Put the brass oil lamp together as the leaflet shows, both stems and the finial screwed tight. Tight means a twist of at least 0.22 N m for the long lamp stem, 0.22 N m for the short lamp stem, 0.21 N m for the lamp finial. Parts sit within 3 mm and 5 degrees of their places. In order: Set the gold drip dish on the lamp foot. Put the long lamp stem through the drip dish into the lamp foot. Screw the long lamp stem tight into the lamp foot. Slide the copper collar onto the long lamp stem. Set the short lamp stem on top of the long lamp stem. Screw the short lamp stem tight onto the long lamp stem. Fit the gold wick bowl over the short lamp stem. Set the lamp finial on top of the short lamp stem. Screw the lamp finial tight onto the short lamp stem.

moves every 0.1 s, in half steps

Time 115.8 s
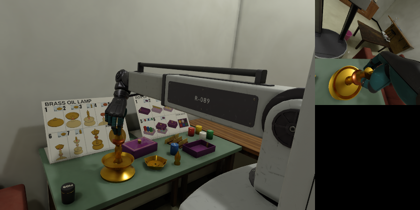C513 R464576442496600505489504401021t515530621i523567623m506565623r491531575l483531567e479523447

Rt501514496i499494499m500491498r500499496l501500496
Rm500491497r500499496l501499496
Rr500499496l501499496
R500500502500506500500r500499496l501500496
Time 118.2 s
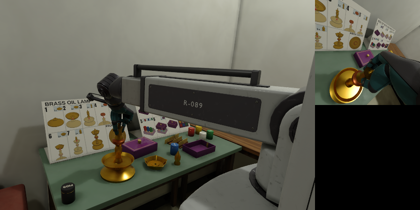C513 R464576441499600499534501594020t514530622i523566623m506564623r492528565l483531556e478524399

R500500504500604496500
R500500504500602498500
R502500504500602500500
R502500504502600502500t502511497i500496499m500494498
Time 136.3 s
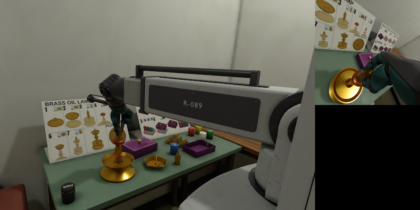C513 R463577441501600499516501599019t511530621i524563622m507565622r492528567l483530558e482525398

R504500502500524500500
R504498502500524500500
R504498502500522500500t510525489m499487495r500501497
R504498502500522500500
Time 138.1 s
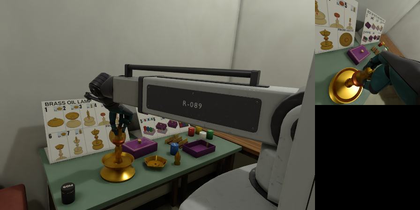C513 R464576442500600499548501588024t510527621i525566622m506567622r493529564l482531556e473525400

Rt501495500i500505500m500505500r500500501
Rt503493500i499508500m500506500r499501505l500500506
Rt503495500i499506500r499500506l500500509
Rt503498500r499500504l500501510
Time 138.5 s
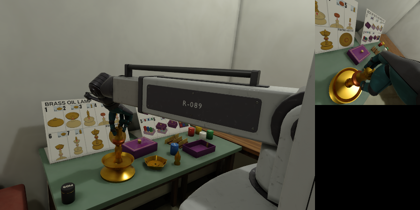C513 R464576442500600499548501588036t513521622i524573623m506572622r492529570l482531563e473525400

R502500502500488500500r500500506l500501505
R502500502500466500500r500500505l500502504
R502500502500446500500t501501500l501501502
R500500502500432500500r500501503l500501502
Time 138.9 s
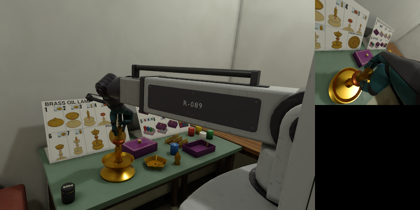C513 R464576442501600499521501598036t514522621i524573623m506573622r492529575l482532567e478525398

R502500502500434500500t501503500i500498500m500497500r499502503l500500504
R502500502500448502500t501506500i500495500m500494500
R500500502500466502500t500509500i500492500m500491500
Rt500510501i500490500m500490501
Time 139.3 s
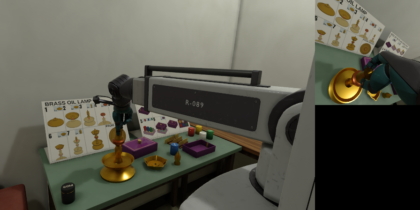C513 R464576442501600499488501599024t515527622i524567623m506566623r491531578l481532571e488525398

Rt500498500i500491499m500496500
Rt500504499i500499500l501500500
Rt502515494i498494498m499494496r500499496l501500498
Rt503526490i498491497m499490495l502499496
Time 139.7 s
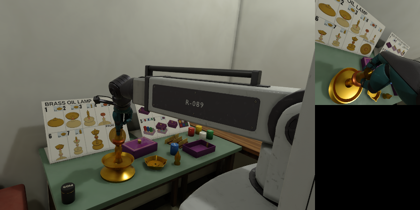C513 R464577442500600499488501599021t515528622i524565623m506564623r491531577l482532569e488525398

R502500500500504500500t503524491r501499496
R502500502500512500500t503524491i499490498m500489496r500499496l502500496
R502500502500520500500t504525490i498488497m500487495r500499496l502500496
R502500502500522500500r500499496
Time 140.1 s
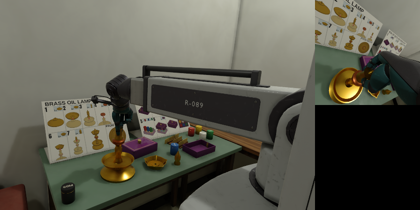C513 R464577441500600499498501600020t513529621i524564623m507565623r492530573l483531564e487525398

R502500504500522500500r500499496l501499496
R502500502500522500500i498489497m499486494r500499496l500499496
R502500502500522500500
R502500502500522500500t508525489r500499496l500500497
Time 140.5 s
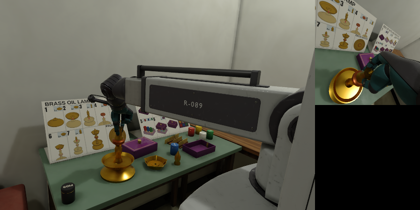C513 R463577442500600499513501599020t512529621i524564622m507565623r492529569l483530559e483525398

R502500502500522500500
R502500502500522500500r500500496
R502498504500522500500
R502498504500522500500t510525490r500500497l501501499
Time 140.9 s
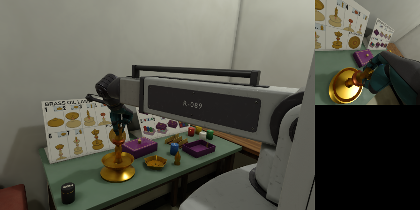C513 R464577442500600499529501596019t511530621i524563622m507564622r492528566l483531557e479525398

R502498502500522500500
R502498502500522500500
R502498502500522500500t512525490r500501498
R502498502500522500500
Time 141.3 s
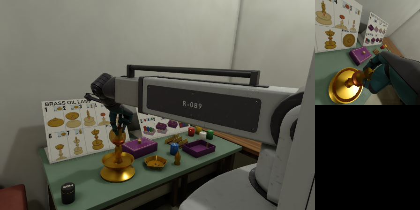C513 R464577442500600499543500590019t510530621i525563622m507564622r492528564l484531556e475525399

R502498502500518500500
Rt514525489i497489497
hold
hold
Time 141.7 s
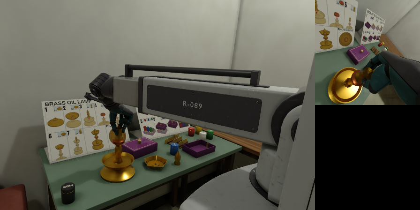C513 R464577441501600499548500588019t512530621i524565623m506562622r492529564l484531556e473525400

hold
Rt507513496i499494499m499495498r500500499
Rt499500500i500499500m500501500r500499500
Rt500499500i500501500r499500500
Rm501501500r500500499
Rt501500500m500501500r500501499
Rt501499500i500501500m500501500
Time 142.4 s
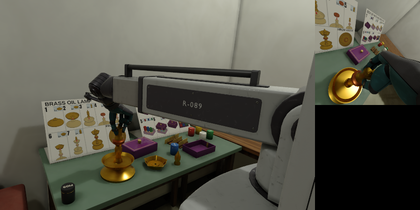C513 R464576441501600499548500588023t511527621i524566623m506565622r492529565l484531556e473525400

Rt501495500i500505500m500505500r500500501l500500501
Rt503493500i500508500m500508500r500500505l499500502
Rt503495500i500506500r500499506l499500507
Ri500502500r499502508l499500510
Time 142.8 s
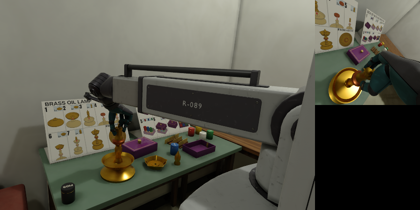C513 R464576442501600499548500588036t513522621i524573623m506572622r492529569l483531559e473525400

R500502502500488500500t501500500r499502508
R500502502500466500500r499503506l500501505
R502500502500446500500r500501503
R502500502500432502500r500501502l500501504
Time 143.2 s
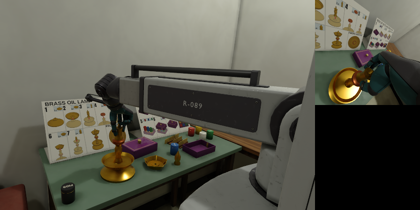C513 R464577442501600499521500598037t514521621i524573623m506573622r492531577l482532567e478525398

R502500502500434502500t501503500i500497500m500498500
R504498502500446500500t501506500i500494500m500494500
R502498502500466500500t501509500i500491500m500491500
R500500502500486502500t500510500i500490499m500489500
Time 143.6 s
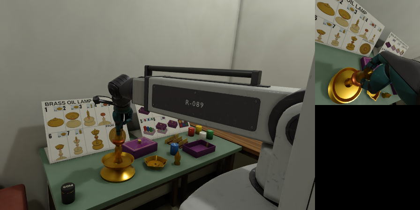C513 R464576442501600499488501599024t515527622i524566623m506566623r491532578l482532570e488525398

Rt500503501i500495500m500496501
Rt500500499i499499500m500501500
Rt502510497i498494499m500496498r500499498l500500499
Rt503521492i498488497m499491496r500499496l501499496
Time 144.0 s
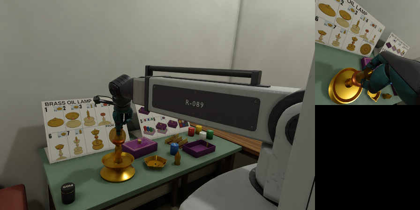C513 R464576442500600499488501599023t515528622i524566623m506564623r491531578l482532569e489525398

Rt504527489i498484495m499487494
R502500502i498485496r500499496l502499496
R502500502500504500500t504527490m500487495r500499496l502500496
R502500502500512500500m500488495r500499496l501500496
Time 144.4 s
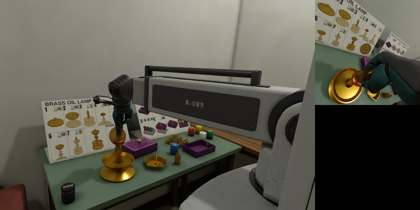C513 R464577442500600499490501599020t514529622i524564623m506564622r492530573l484531564e488525398

R502500502500518500500t504526489r500499496l501499496
R502500502500522500500r500499496l500499496
R502500502500522500500t506526489r500499496
R502500502502522500500m499486494r500499496l500500498
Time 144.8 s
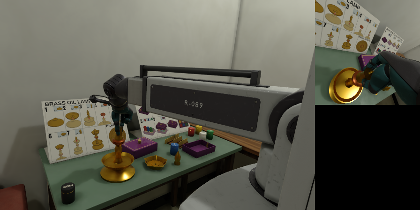C513 R463577442501600499505501600020t512529621i524563623m507565623r492529569l483530559e485525398

R502500502502522500500t508526489r500499496l500501498
R502500502500522500500
R502500502500522500500t510527489r500500497
R502500502500522500500
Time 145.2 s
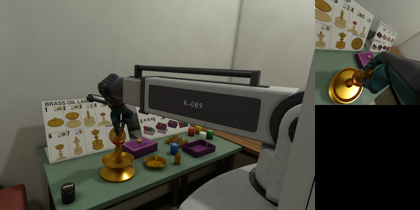C513 R464577442501600499521501598019t511529621i525563623m506564622r492528566l483531557e481525398

R502500502500522502500
R502500502500522502500t511526489r500501497
R502500502500522500500
R502498502500522500500
